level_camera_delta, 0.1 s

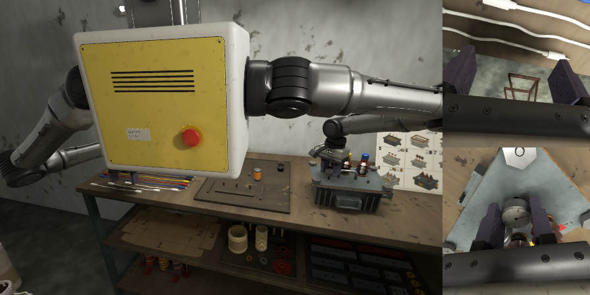R 405 428 757, 0 100 -1, -57 1 82, 35. L -463 513 887, 0 100 0, 98 0 -22, 94. Base. Camera 573, -1 38 92, 100 4 0

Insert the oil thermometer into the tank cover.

R500505500500500500496 L500500500 B500500500
